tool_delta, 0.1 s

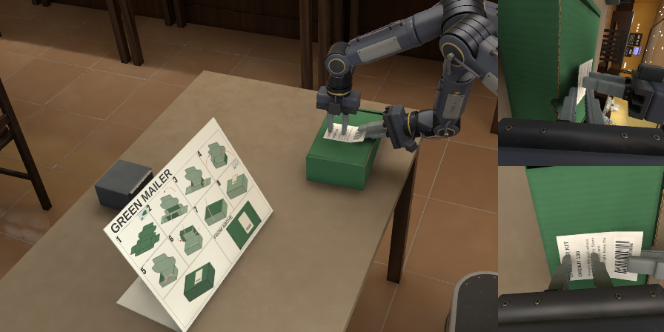R 171 996 1338, -1 100 1, 93 1 -36, 28. L 242 992 1312, -87 35 34, -32 -94 12, 12. Base. Camera 1093, -5 64 77, 100 8 0

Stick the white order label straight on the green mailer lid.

R500500506501500500499 L500498499500500500503 B500500500
